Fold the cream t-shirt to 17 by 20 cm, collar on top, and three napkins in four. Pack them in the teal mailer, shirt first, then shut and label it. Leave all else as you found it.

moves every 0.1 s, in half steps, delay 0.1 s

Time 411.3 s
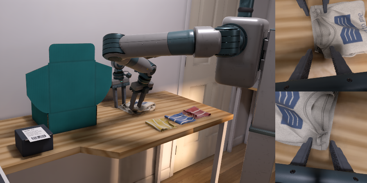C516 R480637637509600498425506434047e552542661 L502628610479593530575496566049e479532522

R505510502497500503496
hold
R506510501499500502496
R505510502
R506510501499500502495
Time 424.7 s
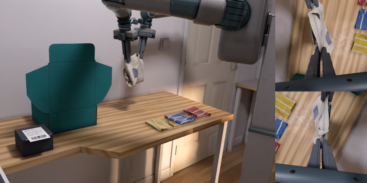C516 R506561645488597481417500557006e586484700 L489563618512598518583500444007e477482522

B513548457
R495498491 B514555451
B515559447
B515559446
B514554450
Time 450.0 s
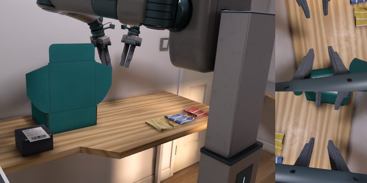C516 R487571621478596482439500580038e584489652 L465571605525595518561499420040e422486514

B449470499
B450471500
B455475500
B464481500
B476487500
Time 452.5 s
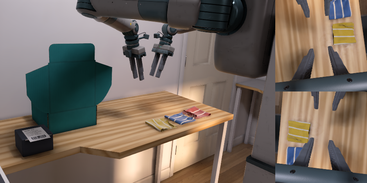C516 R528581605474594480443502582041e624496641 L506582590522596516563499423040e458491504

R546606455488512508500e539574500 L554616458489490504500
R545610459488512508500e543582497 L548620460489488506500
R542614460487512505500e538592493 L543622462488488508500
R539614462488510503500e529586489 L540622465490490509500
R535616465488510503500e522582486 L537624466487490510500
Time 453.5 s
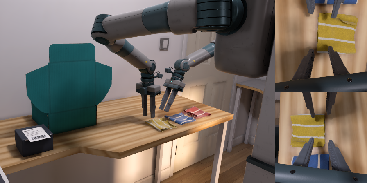C516 R542624592466589469454513588041e637525638 L522629577510599502574494433040e469515519

L502546496499500502500
L502536496
L501524498
L501514498
hold
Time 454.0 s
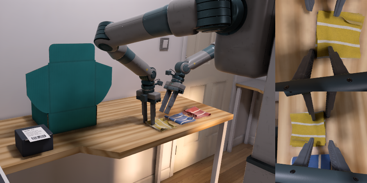C516 R542626592465588469455513588041e637527638 L522637577510600501574494433040e472522520

L499506497
hold
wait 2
L499506497501500498497
L502506496501500498493
L502506495
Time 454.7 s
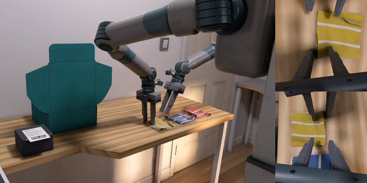C516 R542626592465588469455513588041e637527638 L522637577509600502574494433039e472522520

L505506494500500500494
hold
L503506493500500500497
L503506493
L503506493500500500496
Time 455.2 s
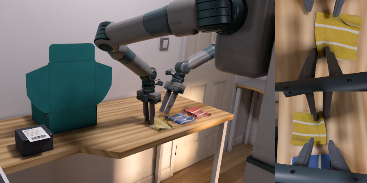C516 R542626592465588469455513588041e637527638 L523637576509600501574494433025e472522520

L505506494
L503506493502500501495
L505506494
L503506493502500501496
L503506493
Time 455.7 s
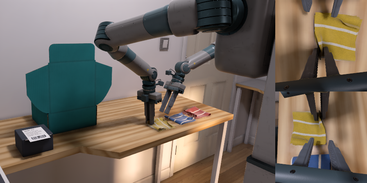C516 R542626592465588469455513588041e637527638 L523637576509600502574494433017e472522520

L503508493501500498496
L504508491
L504508491500500500494
L505508489500500500494
L504508491
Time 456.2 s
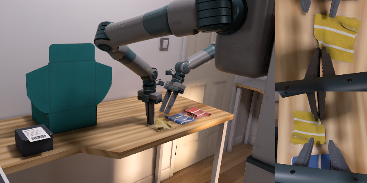C516 R542626592465588469455513588041e637527638 L524637575510600502574494433006e472522520

hold
L503508493
hold
hold
R500504496506500492500 L502502495507500490500
R498510495512500483500 L502496496514498478500
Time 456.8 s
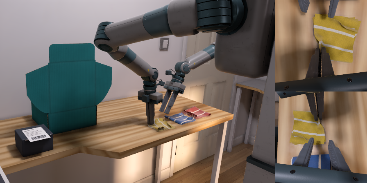C516 R542626592465588469455513588041e637527638 L524637575509600502574495433004e472522520

R496516494519500478500 L501492498520498470500e457516428
R494516495521498472500 L499490497524498467500e456516421
R494516493524498471500 L501490498526498466500e460520419
R494514495522498470500 L501490498526498466500
R494516493522500470500 L501492498526498466500
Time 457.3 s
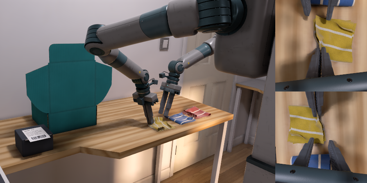C516 R541629591481596480456510589041e625526636 L524636575529594516573489432004e465525508

R492514492521500472500 L501494498525498469500
R494510493515500481500 L498496499519498478500
R497504497509498489500
hold
hold
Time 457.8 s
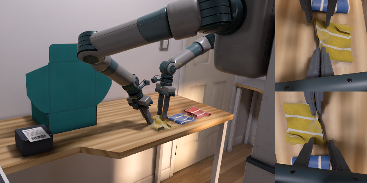C516 R540632590495599491457506590041e610525632 L524635575544585528571486431004e460530494

R503500499
hold
hold
hold
R502500496
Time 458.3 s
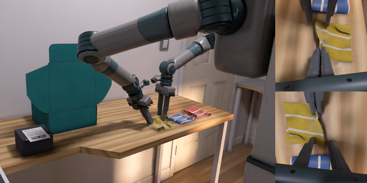C516 R540632590496600491456506590041e609525632 L524635575544585528571486432004e460531493

hold
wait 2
R501512498 L503498499501500498500
R501524498 L503498499504500495500
R501530498e491516491
R501526498
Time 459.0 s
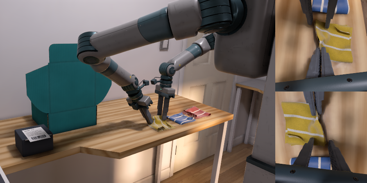C516 R540634590496600491456506590041e609527631 L524635575545584529571485431004e460531493

R500520500
R501514498
hold
hold
hold
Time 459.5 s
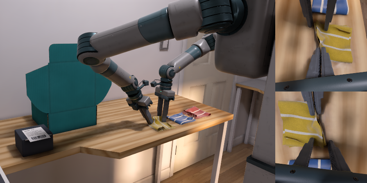C516 R539637590496600492456505590041e607528631 L524635575546584530571486431004e460532492

hold
R503508499
hold
L502500501
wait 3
R503508497498500499496
R503508497498500499492
R505508494
R506508492497500501494
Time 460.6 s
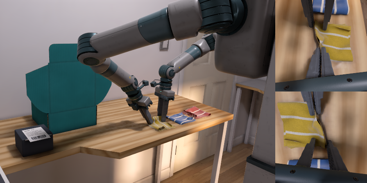C516 R539637590496600492456505590033e607528631 L524635575546584530571485431004e460532492

R507508490
R507508490498500499497
R508508488498500499500
R507508490500500500495
hold
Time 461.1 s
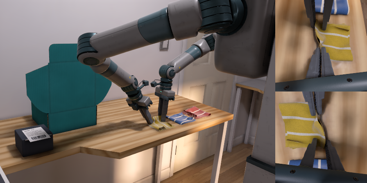C516 R540637590496600492456505590025e608528631 L524635575546584530571485431004e460532492

R506508492500500500497
R506508492
R505508494500500500496
R506508492
R505508494500502500497
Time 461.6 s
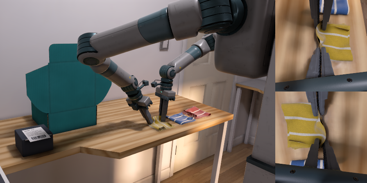C516 R540637588496600492456506590013e607528630 L524635575546584530571485431004e460532492

R506508492
R505510494500500500495
R506510492500500500495
R506510492
hold
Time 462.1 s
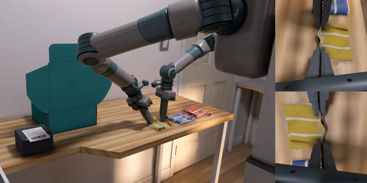C516 R540637588496600492456505590004e608528630 L524635575546584530571485431004e460532492

hold
R507510494498500499490
hold
hold
hold
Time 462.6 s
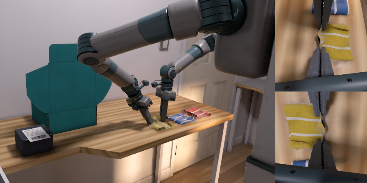C516 R540637587496600492456506590003e608528630 L524635575546584530571485431004e460532492

R505494494497498507500 L503492499499502508500
R506478496493496516500 L503482497495504515500
R506450496489492526500 L506460496493508525500
R505422498486490531500 L506436496491510529500
R505398498488488532500e582452537 L506412496491512531500e497412551
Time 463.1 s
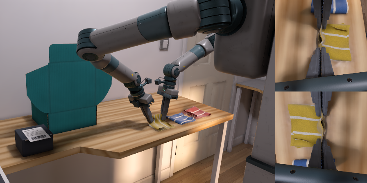C516 R541633587487598488453505588003e613528633 L524632575539588526570490430004e460528495

R501386498490488528500e570440534 L501392498492512527500e496402544
R491380505494488519500 L491382505495510520500e492400532
R484380512495490511500 L482380512497508512500
R473380521498492504500 L471380520499506506500
R465382528499494502500 L465382528499506502500
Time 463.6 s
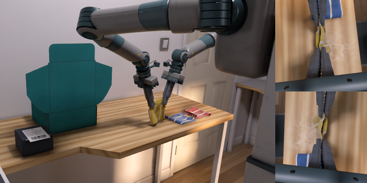C516 R540610588473594481446502584003e626516639 L523610576527594521566498425004e458510502

R459384534 L459384534
R454388539500496500500e485430504 L454388539500504500500e494432499
R447392544e478434501 L449394545
R440398550e469442497 L443400549
R436406555e465448495 L436406555
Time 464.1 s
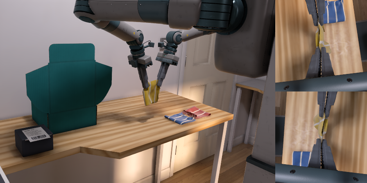C516 R530587596474594480444502583003e625501641 L514587584527594521564498423004e456494501

R434412556 L435412557
R442428551 L442428551
R454446539501500503500 L456446540
R474468524 L474468524
hold
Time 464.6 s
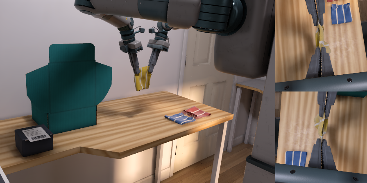C516 R519573607474594479444502583003e618493640 L502572594527594520564498423004e457488502

hold
R501496498
L501498498
hold
hold
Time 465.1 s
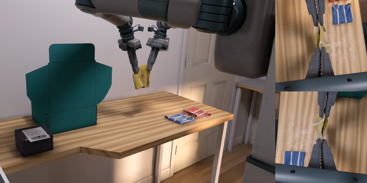C516 R518571607473594480444502583003e618492639 L501571595527594520564498423004e457487502

hold
R503498499
hold
R502496501
hold
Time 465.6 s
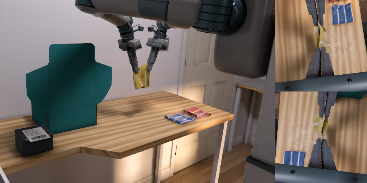C516 R518571607473594480444502583003e618492639 L501571595527594520564498423004e457487502

hold
hold
hold
hold
hold
B503502500
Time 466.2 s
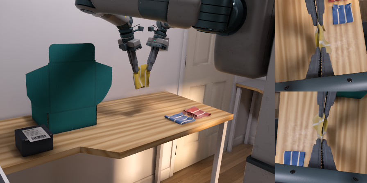C516 R517571608473594480444502583003e618492639 L501571595527594520564498423004e457487502

B511506500
B521512500
B530517500
B537521500
R495502498 B542523501
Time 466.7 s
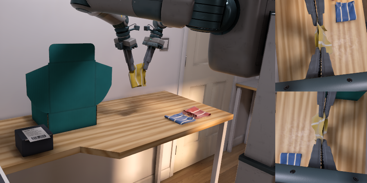C516 R510571611472594480444501583003e609492642 L493571598527594521564499423004e449487506

B544524501
B543524500
B540522500
B535519500
B528515500
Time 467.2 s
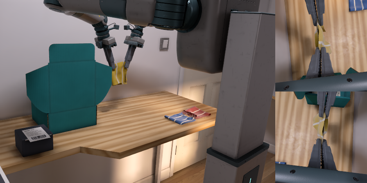C516 R484572620473594480444502583003e585492652 L467571607527594520564498423004e424487514

B519511500
hold
B501506500
B500515500
B500527500
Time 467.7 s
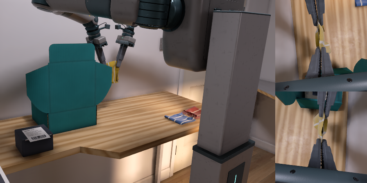C516 R474572623473594480444502582003e575492655 L458572610527594520564498423004e414487517

B500539500
B500549500
B501557500
B501562500
B501564500
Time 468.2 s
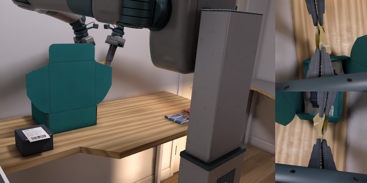C516 R457572608473594480443502582003e557492640 L441572596527594520564498424004e398487502

B500564500
B500562500
B500557500
B500550500
B500542500
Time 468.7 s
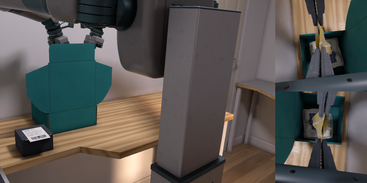C516 R432571586473594480444501583003e532492618 L416571574527594521564498423004e372487481

B501531500
B501518500
hold
hold
hold
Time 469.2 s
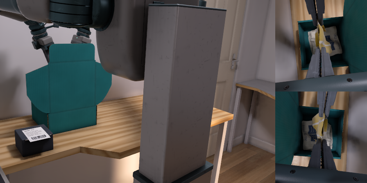C516 R421571577473594480444502583003e522492609 L404571564527594521564498423004e361487472

hold
hold
hold
hold
hold
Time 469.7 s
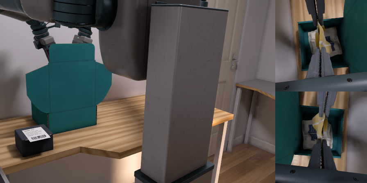C516 R421571577473594480444502583003e522492609 L405571565527594521564498423004e361487472

hold
hold
hold
hold
hold
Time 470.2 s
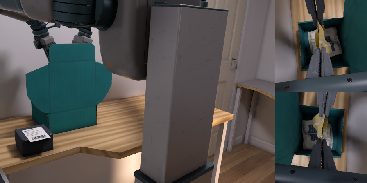C516 R422571578473594480444502583003e522492609 L405571565527594520564498423004e361487472

R510512493495500496500 L507512494495500496500
R517528490490500493500 L517528490490500493500
R526548485485500489500 L526548485485500489500
R531558485481498485500 L532558482480500487500
R533562480477498483500 L534562478477498483500
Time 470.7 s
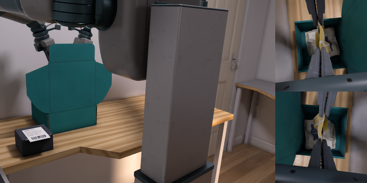C516 R423575576476594476444507582003e522495609 L407575564530594516564493423004e362490474

R533562475477498483500 L533562475477498483500
R533562471477500483500 L531562470477500483500
R531560466479500484500 L531562466479500484500
R532560462479500484500 L532560462481500485500
R531560459481500485500 L531560459480500487500
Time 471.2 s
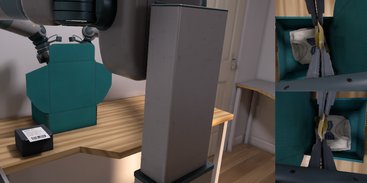C516 R430588572487591461445526579003e521506609 L413588559541591502562473427004e365501479

R528560462481500485500 L527560464480500487500
R521560472482500486500 L521560472481500485500
R505558494487500490500 L503560493
R486558516495502496500 L486558516495498496500
R474556534504504500500 L472554533502496505500e528532535
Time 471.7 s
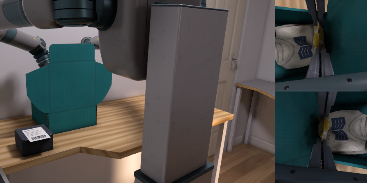C516 R434601566496586449449542575003e518516606 L418601553550586490559457431004e368512482

R468554543509506504500 L468554543507494510500e528526535
R466554546515508507500 L465554544510494513500
R467556544516508509500 L467558544513492515500
R467558544519508511500 L465558544515492515500
R467560544519508511500 L466558542515492515500
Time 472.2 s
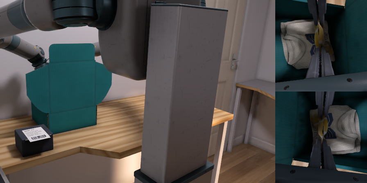C516 R428612574493588454451537579003e513522603 L412612561546588494563463432004e372518487

R466560542521508512500e476522485 L469560541517492516500
R469560539518508513500e482524486 L469560539518492514500
R475550532517506512500 L475552532516494514500
R483540523513504510500 L481540522513496510500
R491522511 L490524513
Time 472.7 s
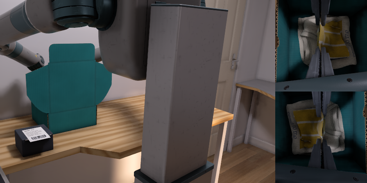C516 R421625583484592465453523585003e510526600 L405625570537593506570476432004e376524489

hold
R500502500
R501500498502500501500
hold
R501498498
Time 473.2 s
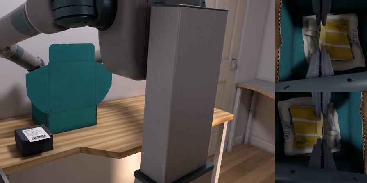C516 R420628584481593469453519586003e510528600 L404628572535593510571481432004e376525489

hold
hold
hold
L502496496
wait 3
R501498498500500500510 L499498497500500500506
R500498500500500500514 L499498497500500500514
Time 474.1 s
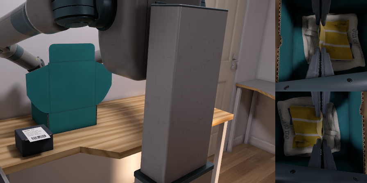C516 R420628584481593469453519586003e510528600 L404628572535593510571481432004e376525489

R499498502 L497498501502500501500
R498498505502500501500 L497498503
R495498511505498504500 L491498509505502504500
R490496517506496505500 L487498514506504505500
R488496523509494509500 L482498520509506509500
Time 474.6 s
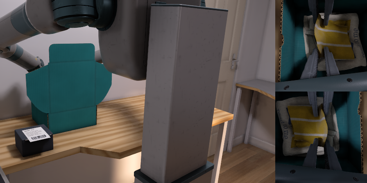C516 R419628585481593470452518586017e509528600 L403628572534593511571482432018e376525489

R484496526509494509500 L479496523512506508500
R485492524511494509500 L479490521512506508500
R487484520511496509507 L484482517512506508507
R492464512512496508500 L490464509509506509500
R499444506508494506500 L495446502509506509500
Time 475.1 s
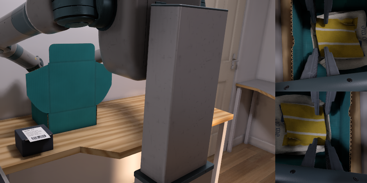C516 R416627590476594475448510585024e509527600 L399627577530594516569490428025e376525489

R503428497506494505500 L499430493
R509420491505494502507 L502420486505504504507
R510406483 L507406479503504503500e470432478
R513394475504494500505 L510392474503506503505e470422480
R517384472504494500500e515422520 L512384468501506503500
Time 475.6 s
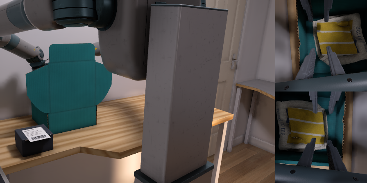C516 R416614590474594479445503583031e513518604 L398614576526594520566497425032e370514485

R518380469504492500504 L513380466500508504504
R521378468504494500500 L515378465
R520380465503494499500 L516378463498506504500
R521380463503494499500 L518380460499506502500
R521384463 L518384460499506502500
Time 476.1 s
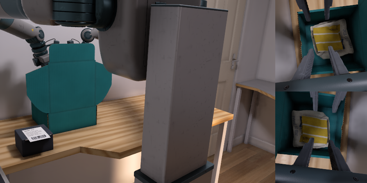C516 R420590585475595482442500581040e518501608 L400590570524595519563500423041e364496479

R521402468501496498500 L516402463
R516426474 L515424472
R512454483 L510454483
hold
R503492497 L502492496
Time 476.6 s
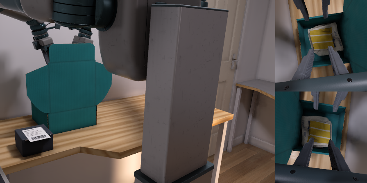C516 R423572579475595482440499580040e521491609 L403572564524595519561500421041e362485473

hold
R501498498 L502498496499502502500
hold
hold
L503498499500500500500
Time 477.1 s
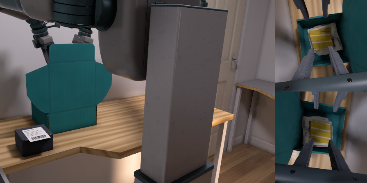C516 R423571579476595481439500580040e521490609 L403571563524595518561500421041e362484472

hold
L501498498 B500494500
B500482500
B500469501
B500458500
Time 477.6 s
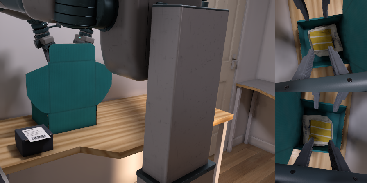C516 R425571581476595482439500580040e524490611 L405571565524595519561500421041e364484475

B500448499
B500441500
B500438500
B500437500
B500438500
